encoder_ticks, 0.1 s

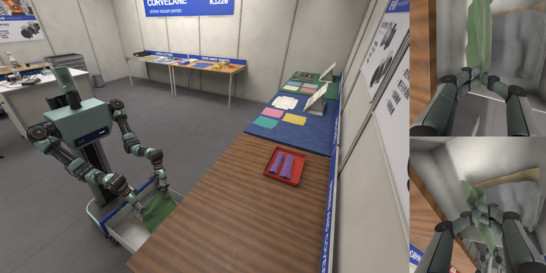R joints 42 -13 68 -2 -89 -167, 689 -91 814, 34 18 -92, -94 14 -32, 0, tips 0 -6 145, 12 7 146, -12 8 145. L joints 41 -14 69 0 -88 10, 684 75 814, 34 -22 -92, -94 -8 -33, 0, tips 0 14 144, 12 -1 146, -12 -2 146. Torso joints 617. Base. Camera 1355 -392 1716, -50 68 -55, 81 58 -2
2521,1901,2821,2030,1040,143,0,0,-6,145,12,7,146,-12,8,145,2513,1890,2828,2042,1042,2159,0,0,14,144,12,-1,146,-12,-2,146,617,0,0,2048

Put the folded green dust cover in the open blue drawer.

2530,1904,2799,2035,1018,145,0,0,18,130,12,-13,136,-12,-9,137,2518,1894,2814,2054,1022,2157,0,0,-9,132,12,18,135,-12,16,136,617,0,0,2048
